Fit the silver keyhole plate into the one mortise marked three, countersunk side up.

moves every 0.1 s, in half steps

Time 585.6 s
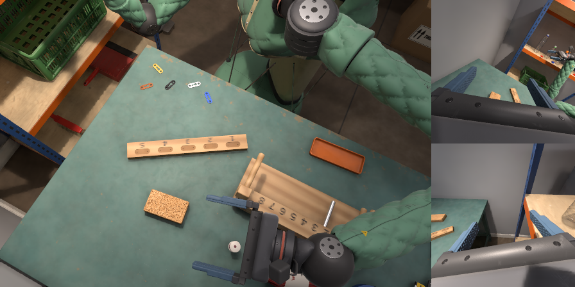C571 R386637395464533413407480530110e447736460 L502642260404519522518480596110e667650302

R502496503 L502496503
R502498503
hold
Re504500499 L501498502e491500491
Le495496494
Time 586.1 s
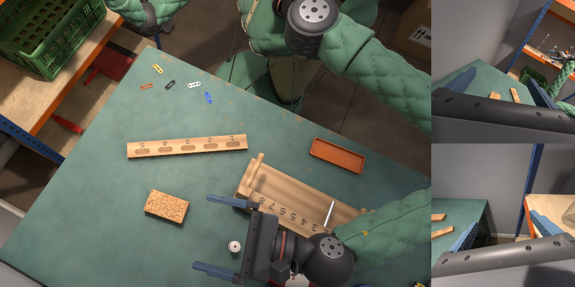C571 R386638395464533413407480530110e447736460 L502642260404519522518480596110e668650302

Re508498501 Le494494492
Re508498501 Le494494492
Re511498502 Le494492492
Re511498502 Le494488492
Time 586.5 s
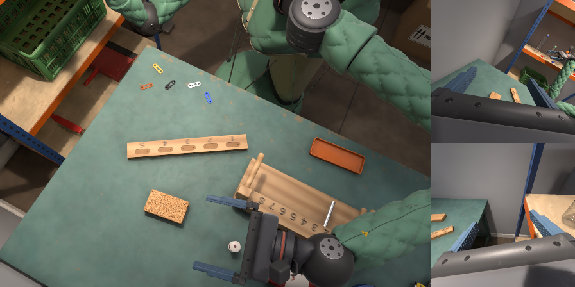C571 R386637395464533413407479530110e449735460 L502642260404519522518480596110e668648302

Re512498503 Le494486492
Re515496504 Le494486492
Re515494504 Le494484492
R501500502e518494504 Le494482492
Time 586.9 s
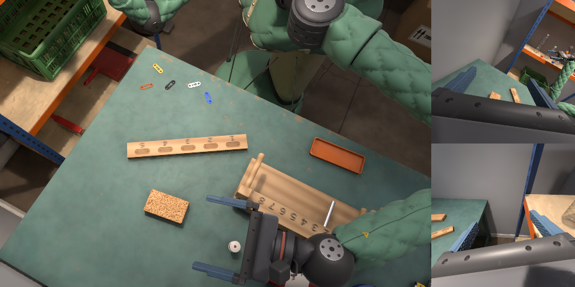C571 R386637395464533413407479530110e452734462 L502642260404519522518480596110e668644302

Re519494506 Le494482492
Re519492506 Le494480492
Re520492507 Le494480492
Re522490506 Le494478492
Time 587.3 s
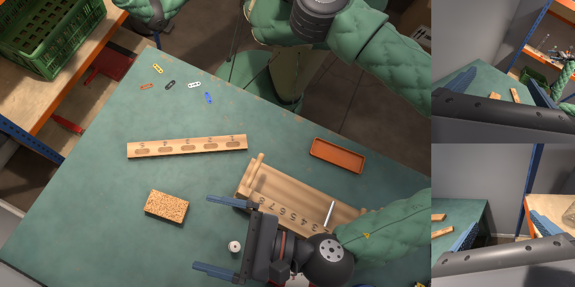C571 R386638395464533413407479530110e455732463 L502642260404519522518480596110e669640302

Re523488508 Le494476492
Re523488508 Le494476492
Re523488508 Le492476493
Re523486508 Le492476493
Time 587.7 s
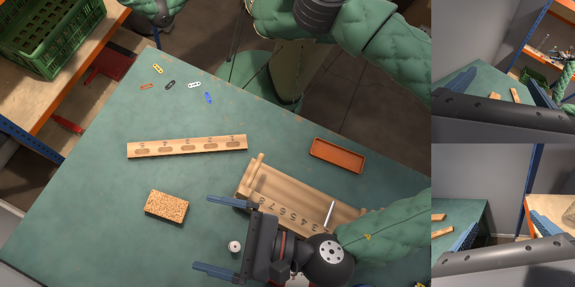C571 R386638395464533413407479530110e460730465 L502642260404519522518480596110e669634302

Re524486510 Le491476491
Re526484508 Le491476491
Re526484508 Le491476491
Re524484510 Le491474491
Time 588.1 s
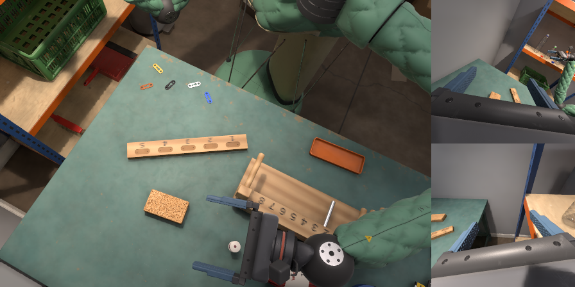C571 R386638395464533413407479530110e465727468 L502642260404519522518480596110e669629302

Re524484510 Le491476491
Re524482510 Le491478491
Re526482508 Le491476491
Re526480508 Le491476491
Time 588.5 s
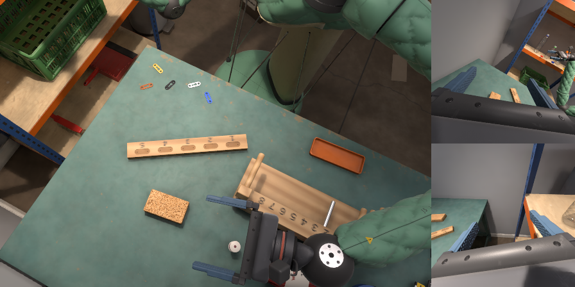C571 R386638395464533413407480530110e471723470 L502642260404519522518480596110e669623302

Re526478508 Le490476490
Re526478508 Le490476490
Re526478508 Le489476491
Re524478510 Le489476491
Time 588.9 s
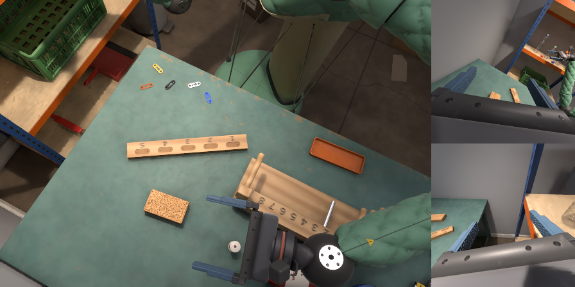C571 R386638395464533413407480530110e476719473 L502642260404519522518480596110e668617302

Re523478508 Le489478491
Re522478506 Le489480491
Re522476506 Le489480491
Re523474508 Le489478491
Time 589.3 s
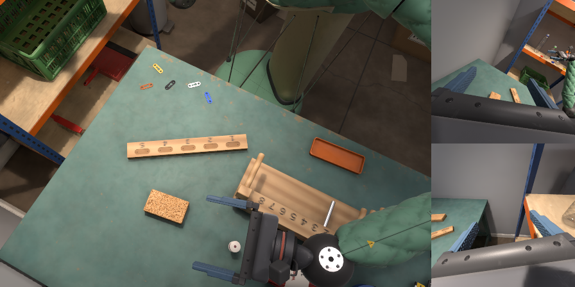C571 R386638395464533413407480530110e482714475 L502642260404519522518480596110e668612301

Re525472507 Le489478491
Re525474507 Le489478491
R501496504e522474506 Le489480491
Re518476504 Le489482491
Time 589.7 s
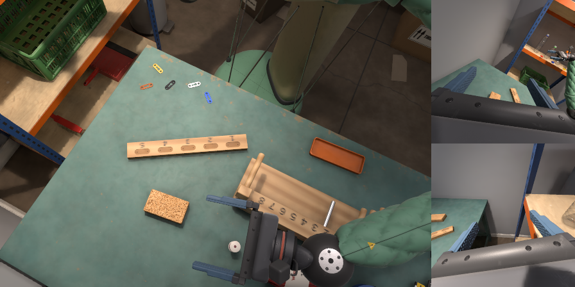C571 R386637395464533413407479530110e487709477 L502642260404519522518480596110e667607301

Re515480504 Le489486491
Re512482503 Le490488493
Re511482502 Le490488493
Re511484502 Le490490493
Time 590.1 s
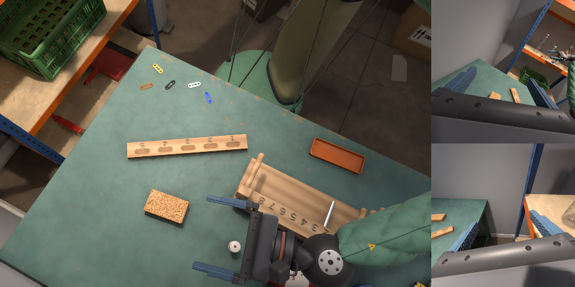C571 R386638395464533413407479530110e490705479 L502642260404519522518480596110e666604301

R502496503e508486501 Le490492493
Re506486498 L501494504
hold
Re503492498 Le490498493
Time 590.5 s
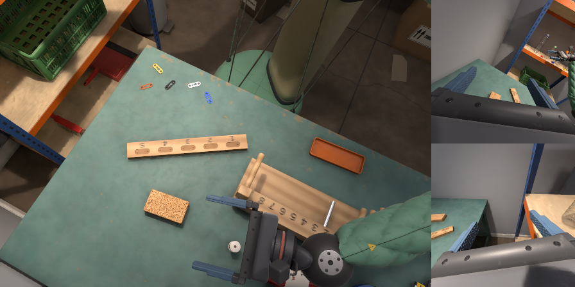C571 R386638395464533413407480530110e492703480 L502642260404519522518480596110e666602301

hold
hold
hold
hold
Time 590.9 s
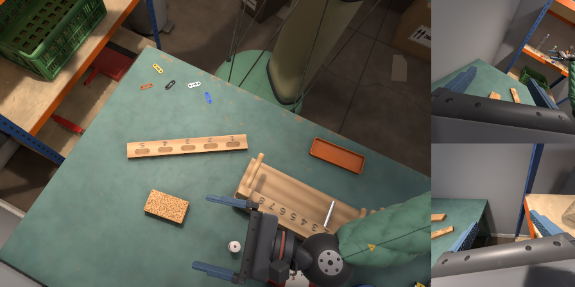C571 R386638395464533413407480530110e493703480 L502642260404519522518480596110e666602301

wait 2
R501490502e499488496 L502488503e492494493
R501478502e499476496 L502476503e492482493
R502464503e498464497 L502464503e492470493
R504454505e495458496 L502454503e492464493
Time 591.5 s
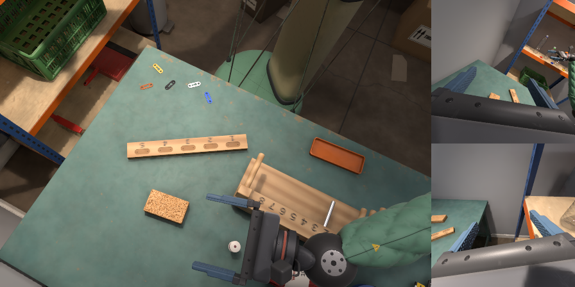C571 R386634395464533413407480530110e493699480 L502638260404519522518480596110e666598301

R502442503e491452494 L502442503e492456493
R501446502e494452495 L501446502e491458491
R500450503e496452495 L501450502e491458491
R501452504e496454495 L501452502e491458491
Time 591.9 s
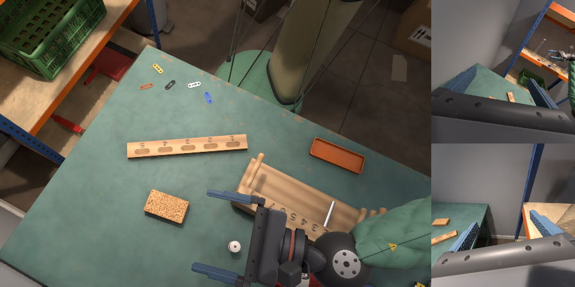C571 R386623395464533413407480530110e492689480 L502627260404519522518480596110e666588301

R502452503e496454495 L502452503e492460493
R502456503e499456496 L502454503e492462493
R502454503e499456496 L502452503e492462493
R502454503e498456494 L502454503e491462491
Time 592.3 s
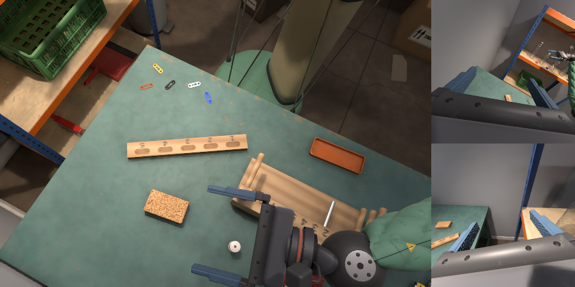C571 R386614395464533413407480530110e492680480 L502618260404519522518480596110e666579301

R501458502e498458494 L501458504e491464491
R501460502e499458496 L501460504e490466493
R502462503e502458496 L501460502e490466493
R501470504e506462498 L502468503e490470493
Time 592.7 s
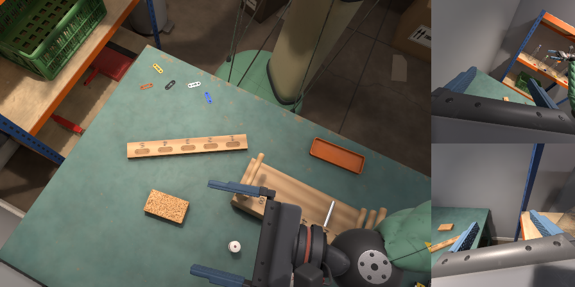C571 R386605395464533413407480530110e492671480 L502610260404519522518480596110e666570301

R501484504 L502484503e489484491
hold
hold
hold
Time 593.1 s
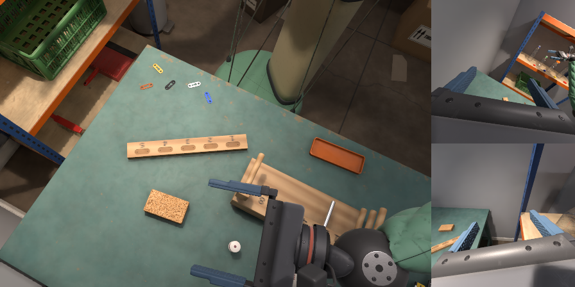C571 R386604395464533413407480530110e493669480 L502608260404519522518480596110e666568301

hold
L498504521499498496500
L493516542499496491500
L487528564496496488500
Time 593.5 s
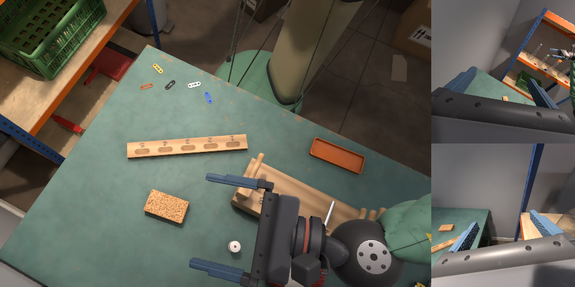C571 R386604395464533413407480530110e493669480 L501610264405522521516480597110e666565300

L485540578497494485500
L482550587497492482500
L484554591499492481492
L487558591497494480500
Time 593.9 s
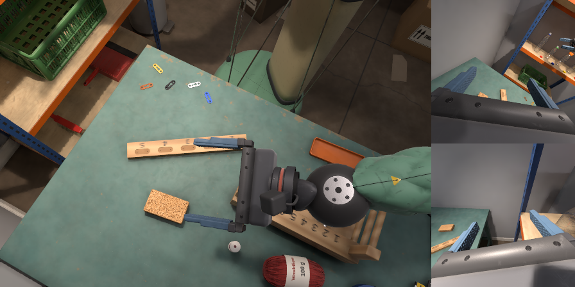C571 R386604395464533413407480530110e493669480 L497621281407534515509480598110e664556297

L488560593497494480482
L491562593497492480500
L493562589497492480490
L493564589496492478500
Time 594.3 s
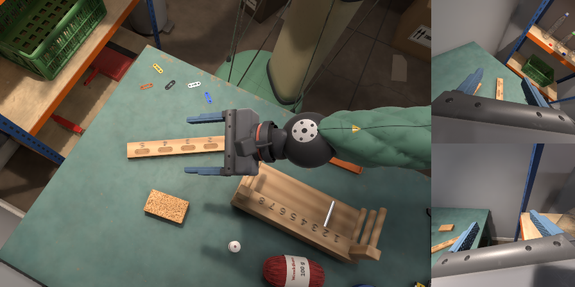C571 R386604395464533413407480530110e493669480 L495635300413548509500481598082e652545288

L494564591496492478490
L494566591497494480500
L495566588496494481490e398522448
R504496502 L498568588497492480500e394542453
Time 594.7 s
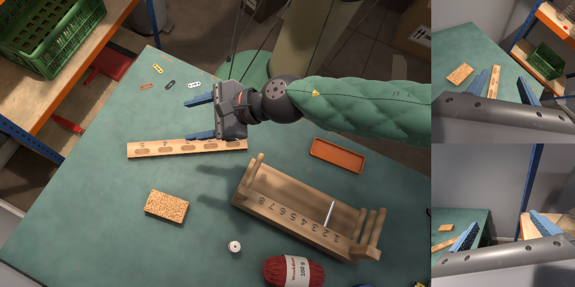C571 R386604395464533413407480530110e493669480 L493651319421561503492485599062e630543276

L501568586497492480490e392550457
L500570589496492478500
L500568584496492478490
L502570588497492480500
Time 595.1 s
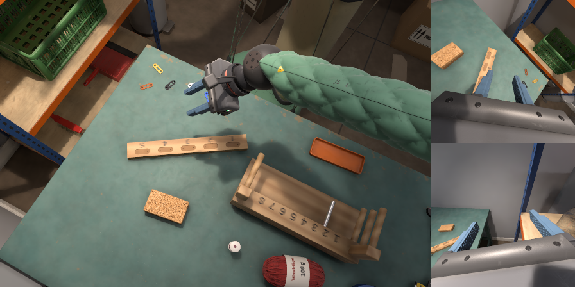C571 R386604395464533413407480530110e493669480 L493664335430571498485488598043e606555268

L502572588497492480492
L503570585497492480500
L504570584496492478500
L505574585496494478500e363588513
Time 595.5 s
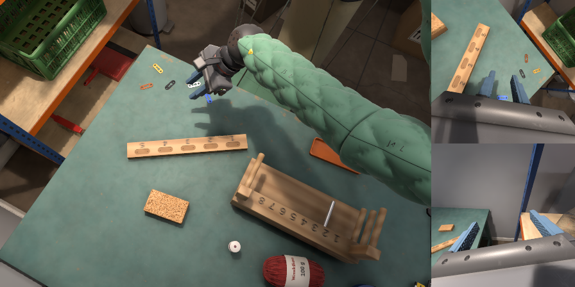C571 R386604395464533413407480530110e493669480 L493682355443582492477494597034e578574267

L506572582496494481500
L508566576497492482500
L510556565498494484500
L509544550497496490500
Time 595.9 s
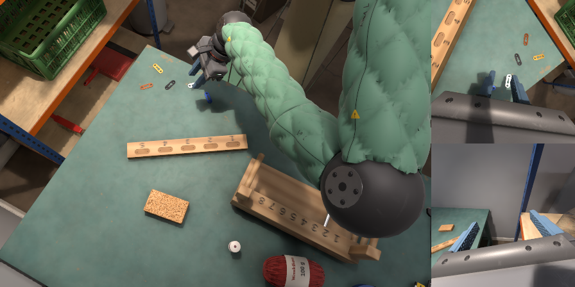C571 R386604395464533413407480530110e493669480 L494697371455588487472499596034e555591272

L508532539
L506520525
L505510516
L504504509
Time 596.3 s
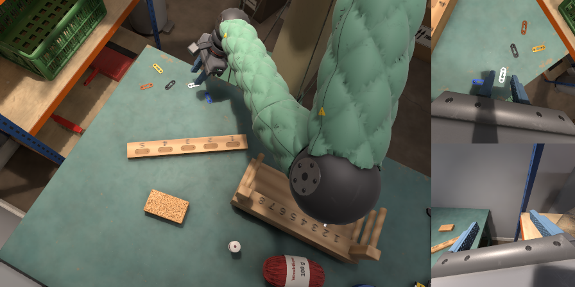C571 R386604395464533413407480530110e493669480 L495702377457589486471500596034e549599276

hold
hold
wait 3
R502496503
L502494503
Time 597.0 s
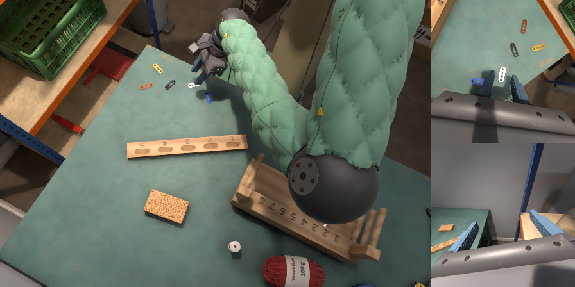C571 R386604395464533413407480530110e493669480 L496703377457589486471500596034e549599276

hold
hold
hold
L497508502
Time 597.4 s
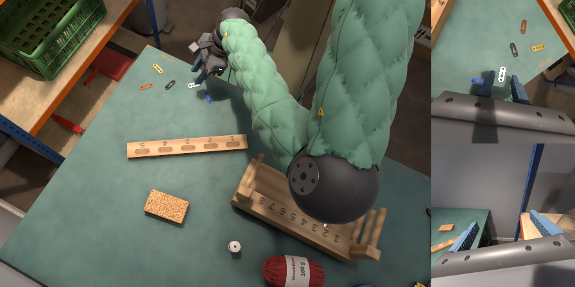C571 R386604395464533413407480530110e493669480 L496703377457589486471500596034e549599276

L493520500
L490526500
L489528498500500500496e485504506
L493526500e485504506
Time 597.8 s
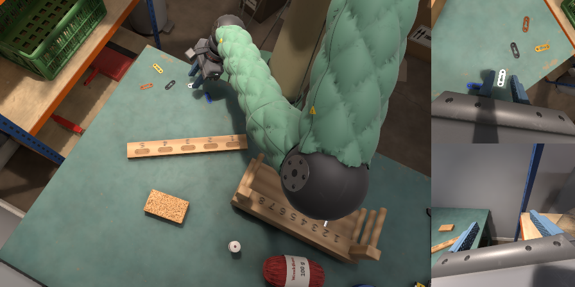C571 R386604395464533413407480530110e493669480 L493709376457589487471500596033e547601278

L496522501500500500492
L500516503
L501510502500498500496
L503506500
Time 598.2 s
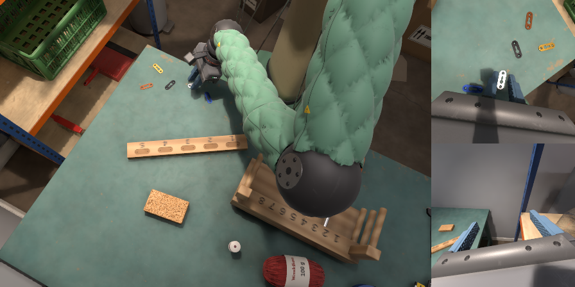C571 R386604395464533413407480530110e493669480 L493713376457589486470500595022e545603279

L501504502
hold
hold
L501500502500500500488
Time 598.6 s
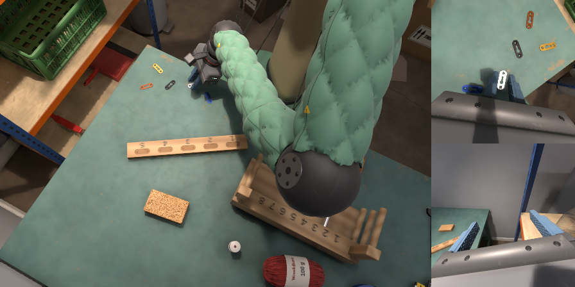C571 R386604395464533413407480530110e493669480 L493713376457589486470500595015e545603279

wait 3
L501500502500500500495
hold
hold
L501488502500502500500
L502474496
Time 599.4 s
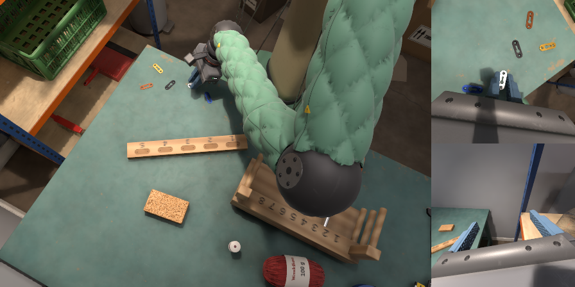C571 R386604395464533413407480530110e493669480 L493713376457589487470500595014e546602279

L503454483498504501500
L503440463498506501500
L504440438500508500500
L505450415500510500500
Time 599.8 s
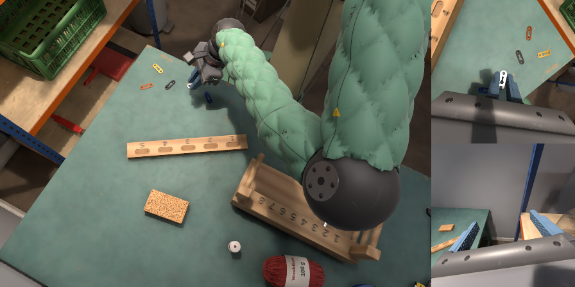C571 R386604395464533413407480530110e493669480 L493702368456589488474500597014e555591273

L504464400500510500500
L504478400500510500500
L503490399500510500500
L504498403500508500500
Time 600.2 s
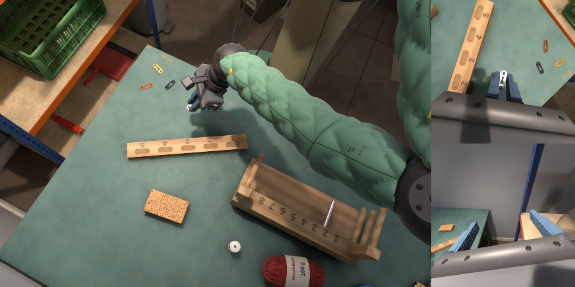C571 R386604395464533413407479530110e493669480 L493697346456589492482500598014e575575267

L503504409498508501500
L502508422498508501500
L503512436500506500500
L504514448500504500500
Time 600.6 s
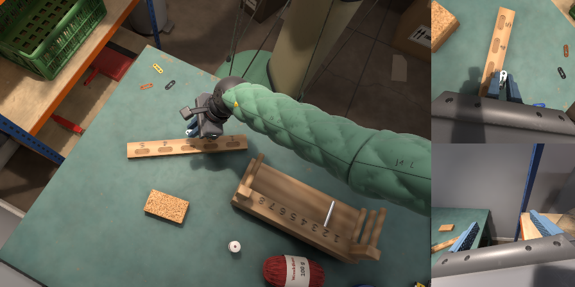C571 R386604395464533413407480530110e493669480 L494699329455589494487500599014e586567266

L503512463500504500500
L502510476
L501506487
L502504493
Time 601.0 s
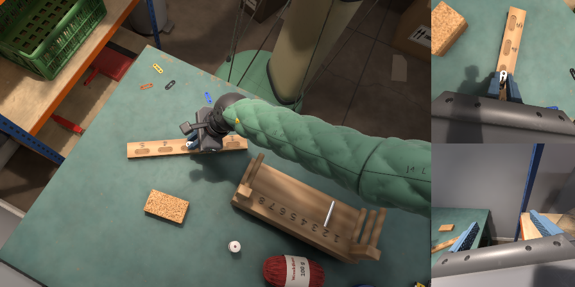C571 R386604395464533413407480530110e493669480 L494702322455589495489500599014e588566266

hold
hold
hold
hold
L501496502500502500500
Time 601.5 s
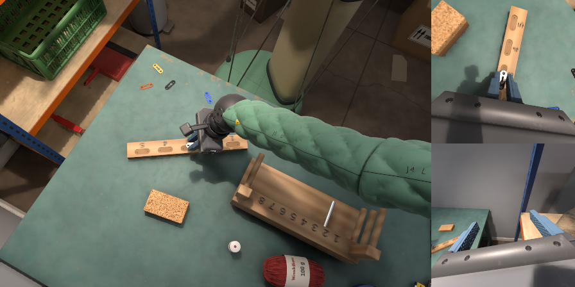C571 R386604395464533413407480530110e493669480 L494702322455589495489500599014e588566266

hold
hold
L502498503
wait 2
L495502504e482504499
